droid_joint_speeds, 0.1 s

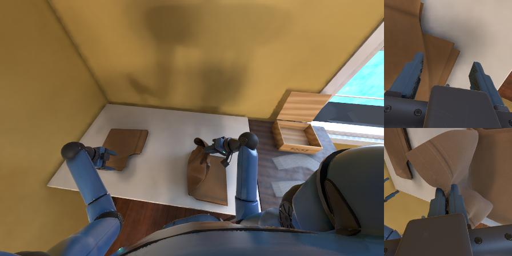R joints 16 -6 131 43 -106 24, 428 -165 211, 35 58 -74, -22 -72 -66, 8. L joints 24 14 100 18 -109 -116, 511 336 133, 18 -24 -95, -97 13 -22, 70. Torso joints 708. Base. Head -12 52. Camera 104 -16 847, 60 -13 -79, -21 -98 0

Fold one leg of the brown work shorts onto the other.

[0.40, -0.06, -0.12, 0.15, -0.09, -0.37, 0.93, 0.00, 0.00, 0.01, 0.00, 0.00, 0.00, 0.25, 0.000, 0.000, 0.000, 0.00, 0.00, 0.00]
